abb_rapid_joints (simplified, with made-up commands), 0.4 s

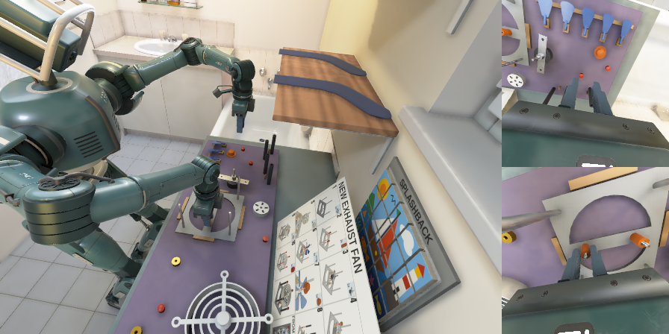R joints 108 25 -118 95 -75 69 -117, 469 -100 50, 0 0 -100, 0 100 0, 19. L joints 113 42 -103 88 -73 94 -136, 504 228 189, 0 1 -100, 0 100 1, 26. Torso joints 327. Base. Camera 622 -532 675, -6 75 -66, 99 15 7
T_ROB_R: MoveAbsJ [107.7,24.9,-118.2,95.5,-74.7,68.9,-116.6], v10, fine, tool0;
T_ROB_R: g_MoveTo 19.3;
T_ROB_L: MoveAbsJ [113.3,41.7,-103.5,87.6,-73.5,93.5,-136.0], v10, fine, tool0;
T_ROB_L: g_MoveTo 25.9;
Set_torso [327.4];
Set_base [0.0,0.0,0.0];

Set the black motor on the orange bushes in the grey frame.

T_ROB_R: MoveAbsJ [108.2,24.9,-118.4,95.6,-74.3,68.8,-116.6], v10, fine, tool0;
T_ROB_R: g_MoveTo 25.9;
T_ROB_L: MoveAbsJ [113.0,41.2,-103.5,87.7,-73.5,93.2,-135.4], v10, fine, tool0;
